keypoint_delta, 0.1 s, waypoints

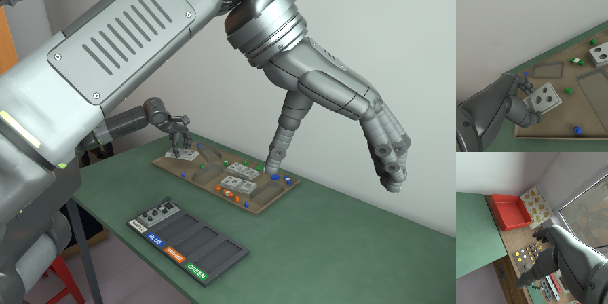R 99 188 333, 0 100 0, 99 0 -14, 96, tips 15 -12 123, 21 106 124, 4 106 125, -13 107 122, -28 104 102. L -193 596 1212, 1 100 2, -42 2 -91, 46, tips 15 -17 124, 23 -79 125, 6 -79 125, -9 -40 58, -21 -40 53. Base. Camera 661, -1 45 89, 100 3 0

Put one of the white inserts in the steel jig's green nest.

R500501499500499501500499501 L507486472503499516500500484t501487498i500506499m500507499r499499499l500500499 B501500500
